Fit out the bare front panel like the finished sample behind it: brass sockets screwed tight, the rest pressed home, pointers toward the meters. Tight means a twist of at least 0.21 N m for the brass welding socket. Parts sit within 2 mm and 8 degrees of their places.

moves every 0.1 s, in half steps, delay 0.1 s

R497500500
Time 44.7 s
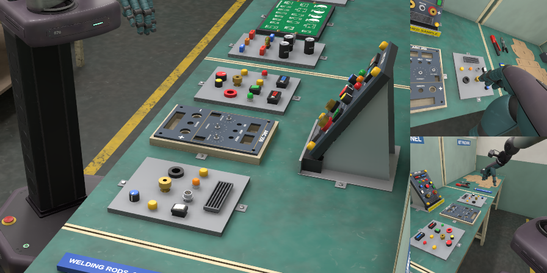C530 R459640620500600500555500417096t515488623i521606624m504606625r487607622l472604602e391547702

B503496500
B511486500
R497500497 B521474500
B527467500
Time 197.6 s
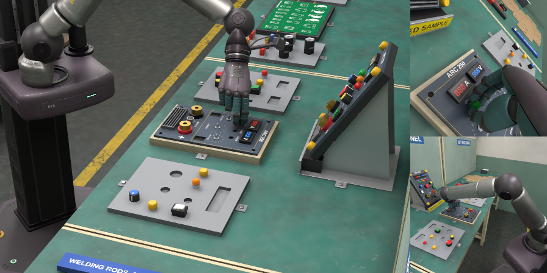C530 R519704619497600495492495400010t515534624i524558625m506559625r490543556l478541551e449620692

Rt500495500i500505500m500505500
Rt500494500i500507500m500507500r500498504l500499502
Rt500494500i500504500m500504500r500499503l500498505
Rt500494501r500498507l500499504
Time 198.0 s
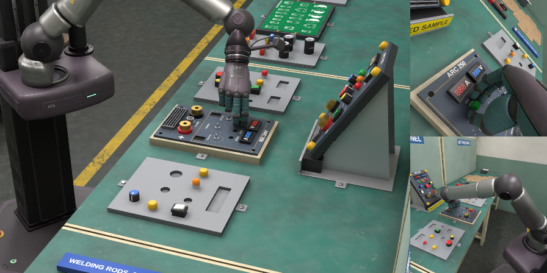C530 R519704619497600495492495400020t515530624i524564625m506565625r490542558l478541552e449620692

Rr500500504
Rt500496501m501500500r500500504l501500502
Rr500500502
R496498502r500500502l500500502
R496494502l500500502
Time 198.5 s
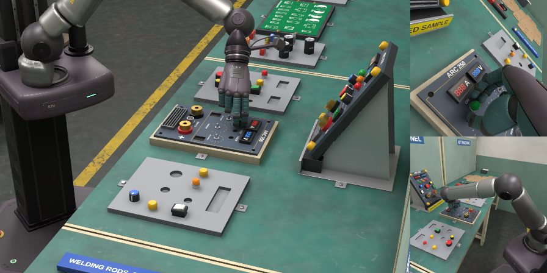C530 R519704619498600495492495400024t515527624i524565625m507566625r490541564l479540557e449620692

R497486500r500499501
R497478497500498500500t500498500i500502500m500501500r500499501
R490468482500492500500t500501500r500499501l501500501
R481462462500484500500t500502500
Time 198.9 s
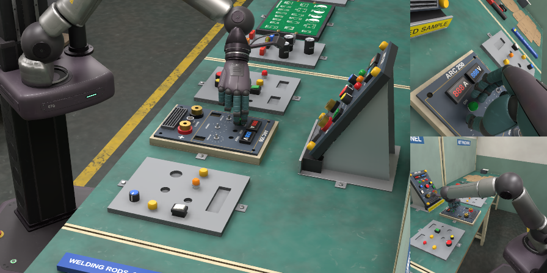C530 R518702618497600495494495400027t515524625i524566625m507566625r490540565l479540559e448619691

R467468430501474499500l500499501
R455480402501464499500
R448490384504460498500t500501500
R445496375503458500500
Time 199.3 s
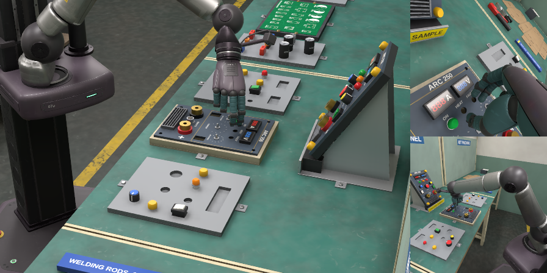C530 R514698607498600496508496400025t515526625i524567625m507566625r490540566l478539560e444615687

R443496374501456499500
R443496371501456499500
R442496373503456497500
R442496370501456499500
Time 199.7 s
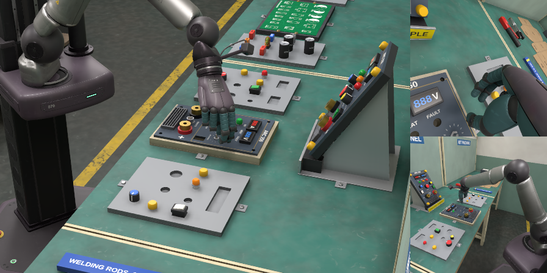C530 R506698587499600497531498405025t515527625i524567625m507566625r490540566l478539560e437610672

R443496371501456499500
R443496374501456499500
R446498385503460500500
R454500401501466499500
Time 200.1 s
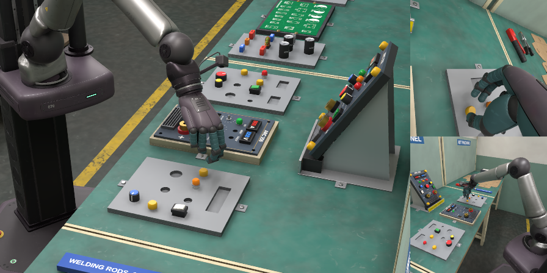C530 R497698567500600499553499415025t515527625i524567625m507566625r490540566l478539560e428610653

R466506429501474499500
R476510452501482499500
R485510475
hold
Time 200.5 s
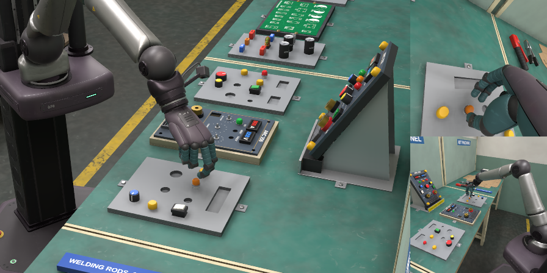C530 R492699555500600500565500424025t515527625i524567625m507566625r490540566l478539560e420614637

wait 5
R499500501
hold
R497500503
hold
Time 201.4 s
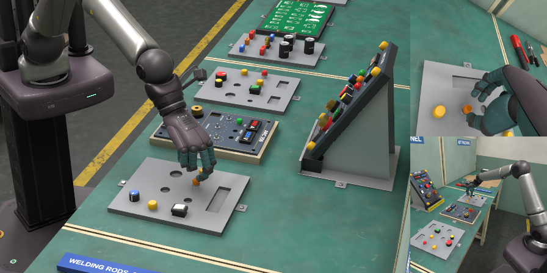C530 R492700555500600500565500424025t515527625i524567625m507566625r490540566l478539560e419614637

hold
hold
R497512500
R496526502t500501500
R496534502t500505499i499499500m500498499l501500499
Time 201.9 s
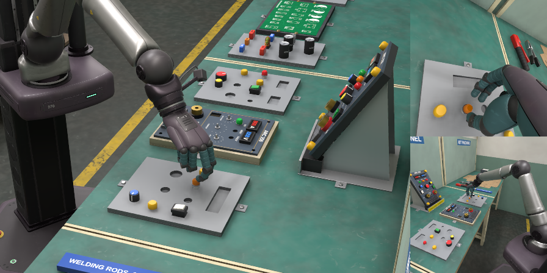C530 R492701555500600500565500424025t515527625i524567625m507566625r490540566l478539560e419614637

R496530502t500505500i499496500m500495500l501500500
R499520501t500505500
R499512501i500496500m500496500
R499508501t500504500i500496500m500495500
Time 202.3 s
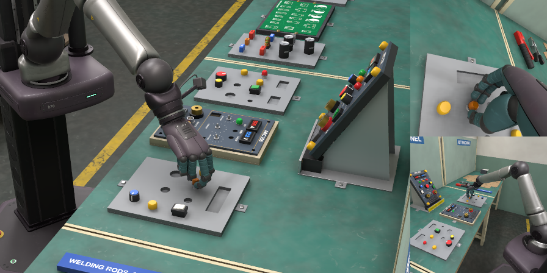C530 R492706555500600500565500424015t515532624i523563625m507562625r490540566l479539560e420616635

Rt500504500i500496500m500495500
Rt500504500i500496500m500495500
R497502500t500501500i501500500m500499500
Rt500505498i500499499m499498498l500500499
